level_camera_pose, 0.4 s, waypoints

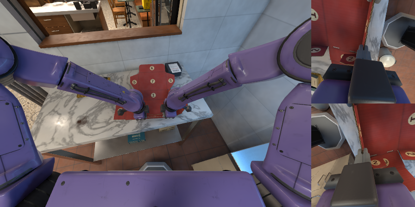R 57 546 300, -15 98 16, -6 -17 98, 5. L -67 546 293, 13 97 18, 6 17 -98, 2. Base. Head 0 55. Camera 612, 0 82 57, 100 0 0
R514637325485598516494483598005 L483637323513597518506517402002 B500500500 E500500

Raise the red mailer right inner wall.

R514637325485598516494483598000 L483637323513598518506517402000
